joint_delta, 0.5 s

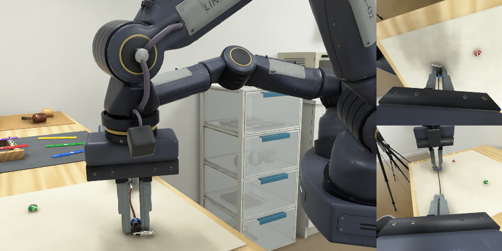R joints -29 87 23 31 21 67 89, 480 343 23, -39 77 -50, 89 45 0, 2. L joints 17 24 -27 88 2 60 74, 407 487 15, 5 -11 -99, 90 44 -1, 13. Torso joints 380. Camera 216 897 230, 27 -94 -19, -96 -27 -1

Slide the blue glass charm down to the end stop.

R500500500500500500500498 L516501498490504507483496
